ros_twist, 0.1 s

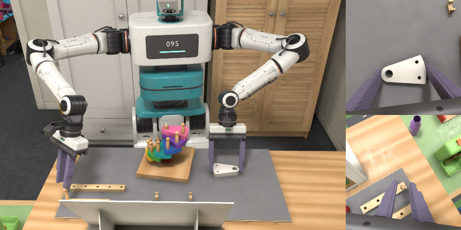R 571 -389 914, 23 -24 -94, -71 -71 1, 27. L 462 168 828, 34 -4 -94, -12 -99 0, 96. Base. Camera 1426 -102 1681, -84 7 -53, 9 100 -1

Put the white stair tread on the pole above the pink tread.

right_twist: {linear: {x: 0.000, y: 0.000, z: 0.000}, angular: {x: 0.00, y: 0.00, z: 0.00}}
right_gripper: {position: 0.027}
left_twist: {linear: {x: 0.002, y: -0.009, z: 0.118}, angular: {x: 0.00, y: 0.00, z: -0.17}}
left_gripper: {position: 0.086}
cmd_vel: {linear: {x: 0.000, y: 0.000}, angular: {z: 0.00}}
